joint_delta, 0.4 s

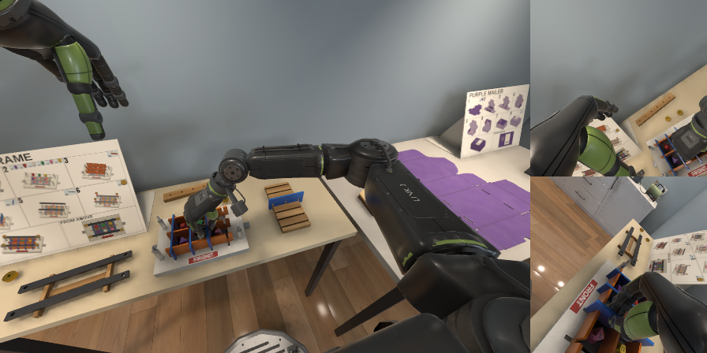R joints 84 24 -92 97 97 -50 -27, 429 51 82, 5 2 -100, -7 100 1, 1, tips 15 38 124, 23 54 125, 5 53 125, -10 43 56, -22 42 51. L joints 124 36 -77 101 90 -102 64, 443 128 424, 0 0 -100, -100 0 0, 96, tips 15 12 123, 21 -106 124, 4 -106 125, -13 -107 122, -28 -104 102. Torso joints 354. Base. Camera 103 -24 549, 70 -22 -68, -29 -96 0

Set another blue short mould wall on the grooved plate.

R490499498494497505493499t500510497i499495498m500493497r500500500l500500500 B500500500
